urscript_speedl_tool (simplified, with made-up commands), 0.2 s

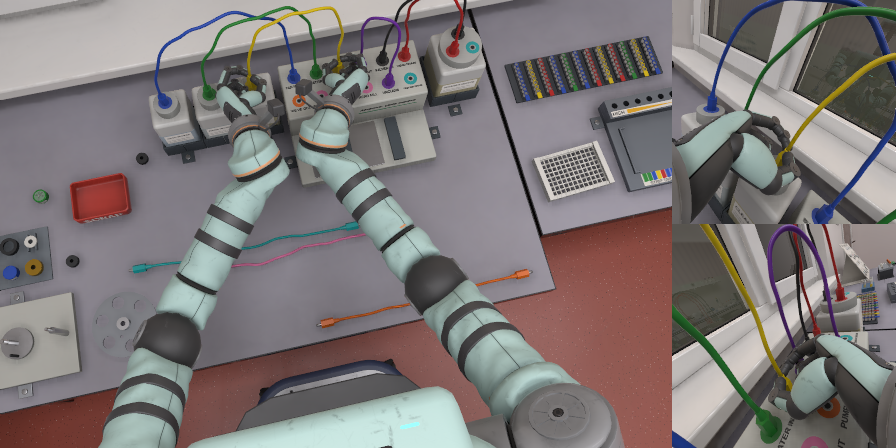R 5 961 556, -36 43 82, 92 3 39, 0, tips 15 32 90, 17 46 92, 5 37 53. L -138 915 500, 36 43 83, 92 -4 -38, 0, tips 16 -32 90, 21 -46 92, 5 -38 53. Base. Camera 1801, 0 97 26, 100 0 0

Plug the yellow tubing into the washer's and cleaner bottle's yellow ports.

right: speedl(in_tool([0.004, -0.002, -0.001, 0.00, 0.00, 0.00]), a=5)
right: rq_move(255)
right: set_thumb([-0.001, -0.036, 0.007])
right: set_index([-0.003, 0.036, 0.011])
right: set_middle([0.000, -0.005, 0.030])
left: speedl(in_tool([0.000, 0.000, 0.000, 0.00, 0.00, 0.00]), a=5)
left: rq_move(255)
left: set_thumb([-0.003, 0.044, 0.019])
left: set_index([-0.004, -0.042, 0.016])
left: set_middle([0.000, 0.010, 0.030])
set_base([0.000, 0.000, 0.00])
